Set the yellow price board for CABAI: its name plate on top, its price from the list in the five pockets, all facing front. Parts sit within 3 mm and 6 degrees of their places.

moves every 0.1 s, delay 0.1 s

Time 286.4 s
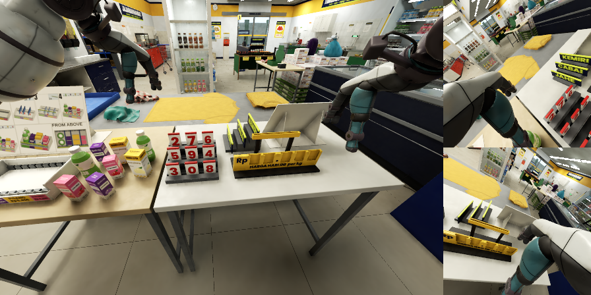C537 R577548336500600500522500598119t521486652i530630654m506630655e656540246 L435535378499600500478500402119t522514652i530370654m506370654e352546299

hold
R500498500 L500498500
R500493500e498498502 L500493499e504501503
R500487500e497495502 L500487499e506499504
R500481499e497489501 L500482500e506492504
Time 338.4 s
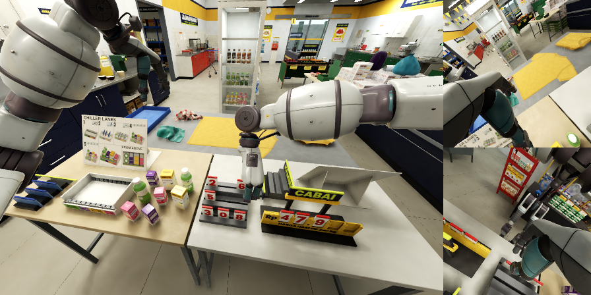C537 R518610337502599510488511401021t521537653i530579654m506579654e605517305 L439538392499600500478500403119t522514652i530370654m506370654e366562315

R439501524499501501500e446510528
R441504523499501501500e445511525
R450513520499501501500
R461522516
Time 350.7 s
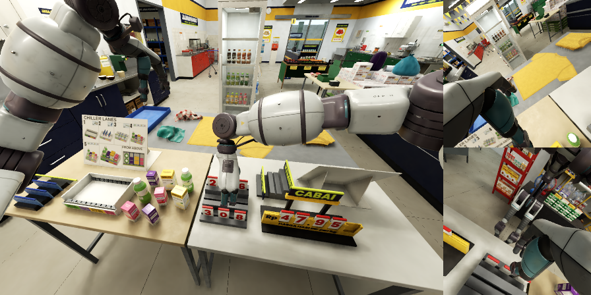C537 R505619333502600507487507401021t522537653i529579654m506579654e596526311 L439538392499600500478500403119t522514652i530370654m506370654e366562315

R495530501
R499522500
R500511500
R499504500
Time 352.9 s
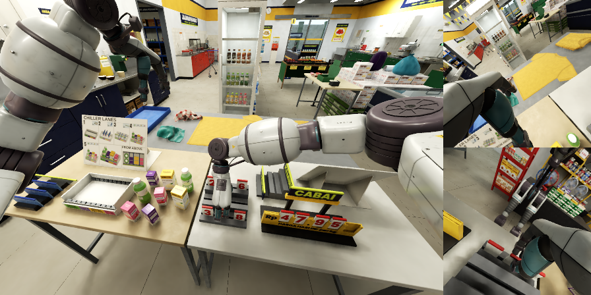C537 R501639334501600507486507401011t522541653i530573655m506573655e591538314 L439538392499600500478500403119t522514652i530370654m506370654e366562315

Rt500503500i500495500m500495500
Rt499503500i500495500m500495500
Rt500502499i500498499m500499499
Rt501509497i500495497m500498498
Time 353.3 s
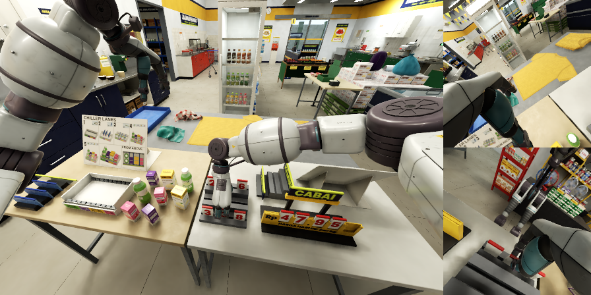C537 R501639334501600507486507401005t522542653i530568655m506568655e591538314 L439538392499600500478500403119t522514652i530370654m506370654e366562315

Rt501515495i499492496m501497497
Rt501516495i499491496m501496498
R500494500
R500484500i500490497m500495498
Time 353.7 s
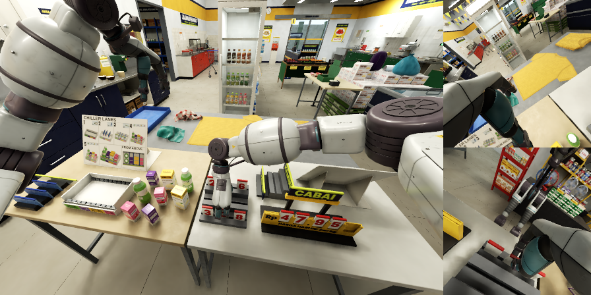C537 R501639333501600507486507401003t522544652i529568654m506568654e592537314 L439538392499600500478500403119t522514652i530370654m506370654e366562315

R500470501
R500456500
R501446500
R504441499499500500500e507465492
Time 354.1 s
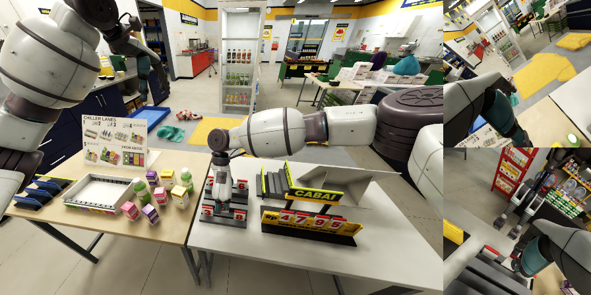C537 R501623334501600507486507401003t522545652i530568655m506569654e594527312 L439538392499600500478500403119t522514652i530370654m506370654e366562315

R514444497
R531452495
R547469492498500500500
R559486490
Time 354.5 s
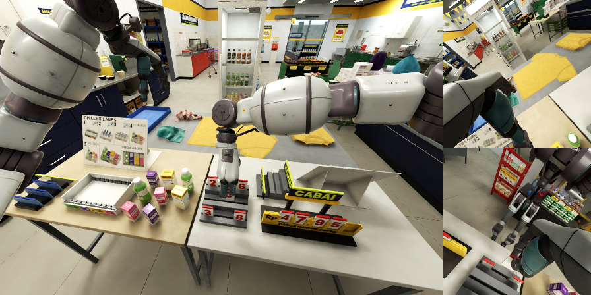C537 R511601332501600507486507401003t522545652i530568655m506569654e606516304 L439538392500600500478500403119t522514652i530370654m506370654e367562315

R563497489e548498468
R564500489e547499465
R563501489e545500463
R562501488e542502462
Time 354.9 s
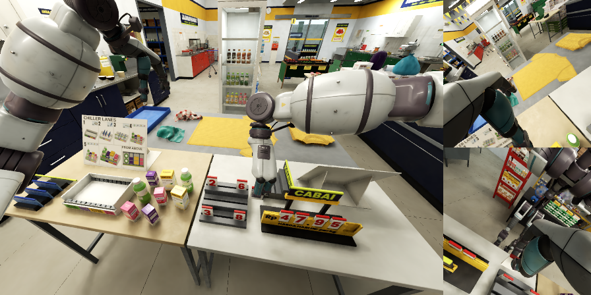C537 R537599327500600506486506401003t522545652i530568655m506569654e626516289 L439538392499600500478500403119t522514652i530370654m506370654e366562315

R563501488499500499500e539503461
R564501489e535504461
R564502489e533506460
R563502488499500499500e531504458
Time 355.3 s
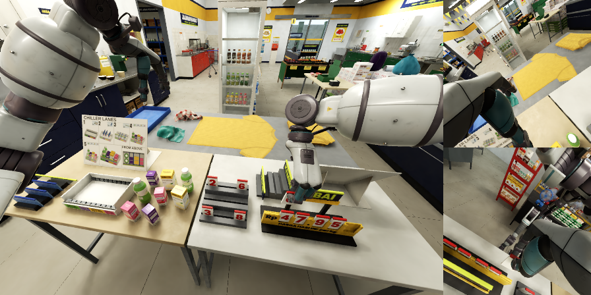C537 R565599322500600505486505401003t522545652i530568655m506569654e643517271 L439538392500600501478500403119t522514652i530370654m506370654e366562315

R563502487e528507459
R563500489499500499500e525505459
R563503488e522509461
R563500490499500499500e519506462
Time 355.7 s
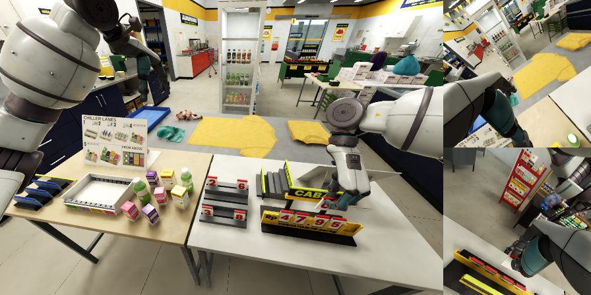C537 R592599317500600504486504401003t522545652i530568655m506569654e654520252 L439538392499600500478500403119t522514652i530370654m506370654e366562315

R560507491t502513496i499490496e515510469
R554516494e511510476
R542525500
R526531505499500499500
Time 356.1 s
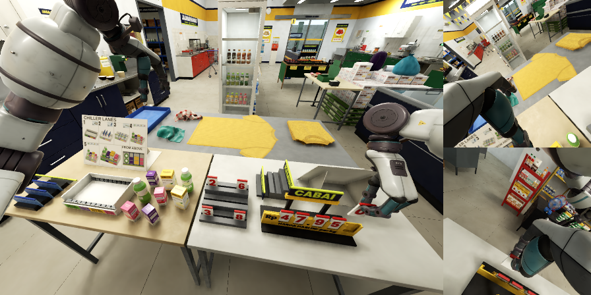C537 R616603314499600504486503401003t522545652i530568655m506568654e659525242 L439538392499600501478500403119t522514652i530370654m506370654e366562316

R513533506
R505525508
R502516505
R501509501
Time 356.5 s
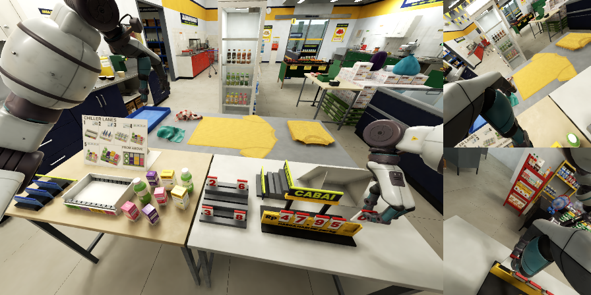C537 R621615316500600502486502401003t522545652i530568654m506568654e659529245 L439539392499600500478500403119t522514652i530370654m506370654e366562315

R500503500
hold
hold
hold
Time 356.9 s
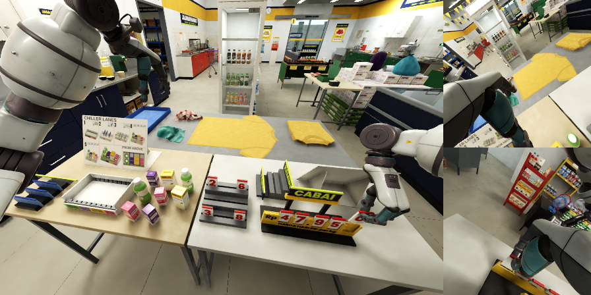C537 R621617317500600503486503401003t522545652i530568654m506568654e659529245 L439538392499600500478500403119t522514652i530370654m506370654e366562316

R498501500498501499500
R497503500496501498500
R497504500
R499505500
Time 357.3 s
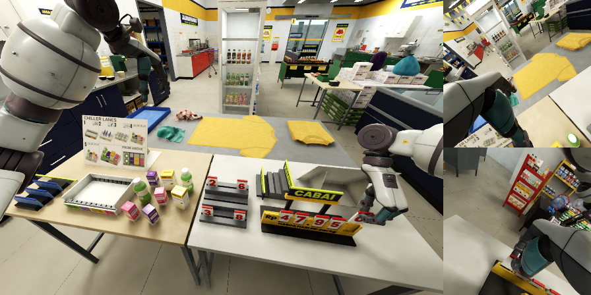C537 R620617317502600499485499401003t522545652i530568654m506568654e658530248 L439539392499600500478500403119t522514652i530370654m506370654e366562315

R500507500
R501508499
R500508500
R500506500
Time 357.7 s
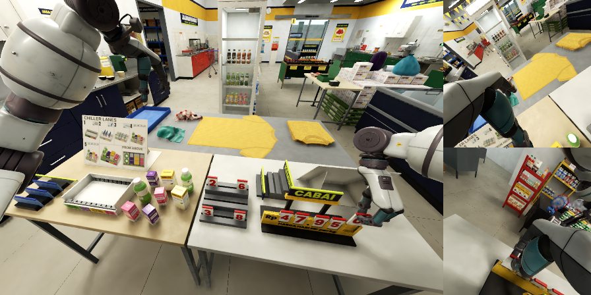C537 R620620317502600499485499401003t522545652i530568655m506568654e658531249 L439539392499600500478500403119t522514652i530370654m506370654e366562315

R500504500
hold
R500500500
hold
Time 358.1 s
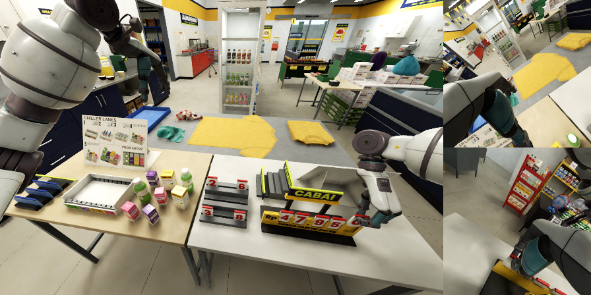C537 R620622317502600499485499401003t522545652i530568654m506568654e658531249 L439539392499600500478500403119t522514652i530370654m506370654e366562315

R500500500
R500503501499500500500e498496504
R500506501e497499507
R499509501
R500513500
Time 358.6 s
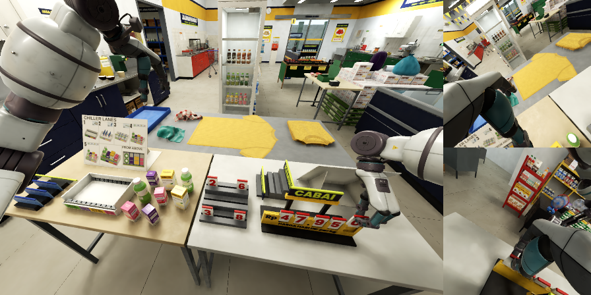C537 R620624317502600498485498401003t522545652i530568654m506568654e657531250 L439538392499600500478500403119t522514652i530370654m506370654e366562315

R500515500
R500514500
R500511500
R500508500
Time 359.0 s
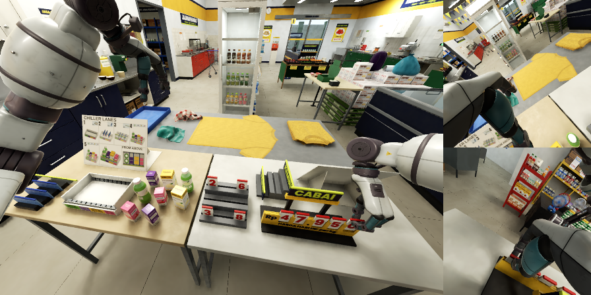C537 R620630317502600498485498401003t522545652i530568654m506568654e656533252 L439538392499600500478500403119t522514652i530370654m506370654e366562315

R500504500
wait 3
Rt501507498i500495498m500498499
R500500500t501500500i500499500m500499500
R500499500t500499500i500501500m500501500
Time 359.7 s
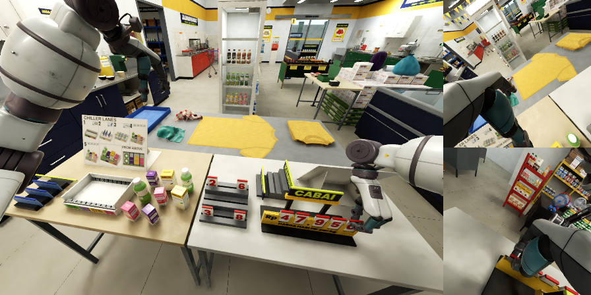C537 R620631317502600498485498401004t522544653i530568655m506569654e657534252 L439538392499600500478500403119t522514652i530370654m506370654e366562315

R500498500
R500496500t500499500i500501500m500501500
R500494500i500501500m500502500
R500491501t500495500i500505500m500505500
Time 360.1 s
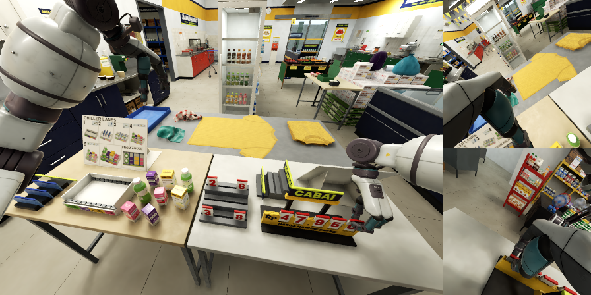C537 R620629317502600498485499401008t522542653i530570655m506570654e657533251 L439538392499600500478500403119t522514652i530370654m506370654e366562315

R500487500t500493500i500509500m500508500
R500482500t500494500m500507500
R499478499t500498500i500505500e501488495
R498470495t500501500m500502500
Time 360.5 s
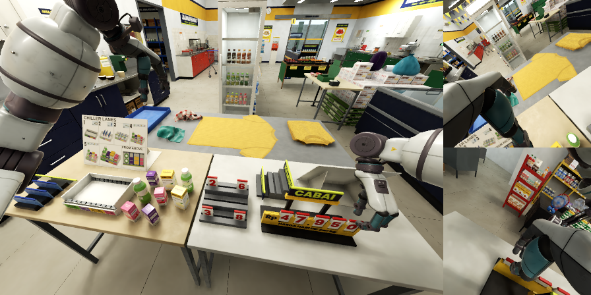C537 R620622317502600498485499401022t522536653i530578655m506578654e657530249 L439538392499600500478500403119t522514652i530370654m506370654e366562315

R496462490
R490458487499500500500
R483458486
R474458486e500483493
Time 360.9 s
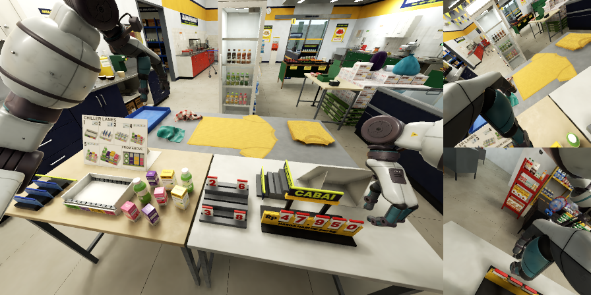C537 R616604312502600498485499401021t522537653i530579655m506579654e659525244 L439538392499600500478500403119t522514652i530370654m506370654e366562316

R469458486e499482496
R469460486e497483497
R472466486
R479473490
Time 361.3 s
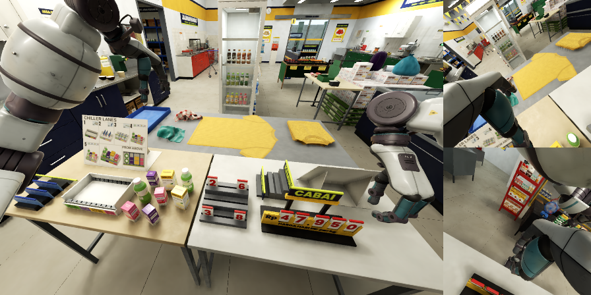C537 R603587305503600498485499401021t522537653i530579655m506579654e658518242 L439539392499600500478500403119t522514652i530370654m506370654e366562315

R487483494
R494492498
hold
hold
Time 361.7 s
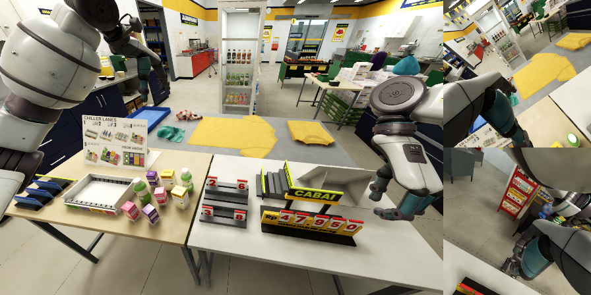C537 R599582304502600498485498401021t522537653i530579655m506579654e658516242 L439538392499600500478500403119t522514652i530370654m506370654e366562315

R500500500
hold
hold
hold
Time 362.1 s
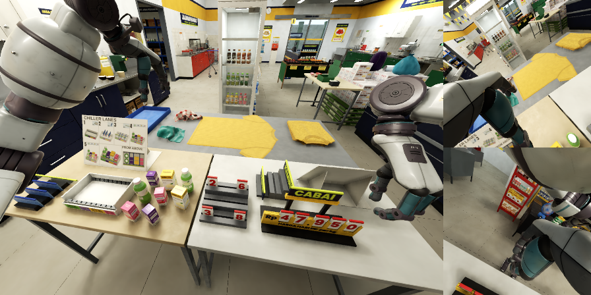C537 R599582304502600498485498401021t522537653i530579655m506579654e658516242 L439538392499600500478500403119t522514652i530370654m506370654e366562315

hold
hold
hold
hold
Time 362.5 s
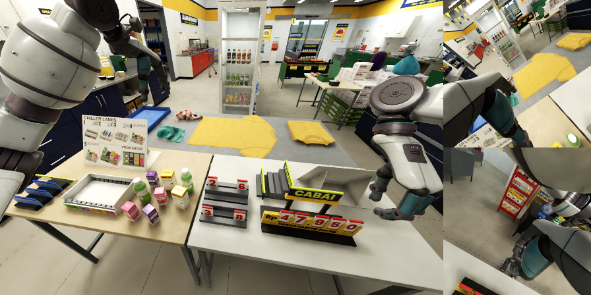C537 R599582304502600498485498401021t522537653i530579655m506579654e658516242 L439538392499600500478500403119t522514652i530370654m506370654e366562315

done
